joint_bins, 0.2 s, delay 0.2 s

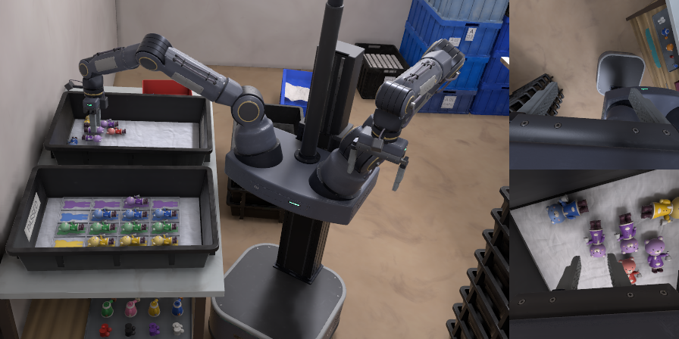R joints 55 46 -43 62 36 66 -33, 209 -734 76, 9 6 -99, -88 -46 -11, 40. L joints -17 -13 -11 103 -22 91 6, 300 299 376, 0 0 -100, 0 -100 0, 110. Torso joints 518. Base. Camera 1458 531 1184, -73 -35 -59, -50 86 9

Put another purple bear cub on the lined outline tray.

128 128 128 128 128 128 128 93 128 128 128 128 128 128 128 255 128 128 128 128
